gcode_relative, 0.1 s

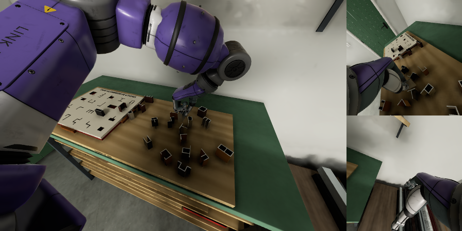R 369 -340 365, 0 0 -100, 97 -26 0, 96, tips 15 -12 123, 21 106 124, 4 106 125, -13 107 122. L 503 156 120, 0 1 -100, 14 -99 -1, 0, tips 15 -41 124, 16 -54 126, 7 -44 69, -10 -42 61. Base. Head 27 40. Camera 183 38 392, 68 35 -64, 45 -89 0

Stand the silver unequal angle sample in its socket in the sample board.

T2 G91 G1 X-1.7 Y28.7 Z0.0 A0.3 B-0.3 C0.3 S0.0
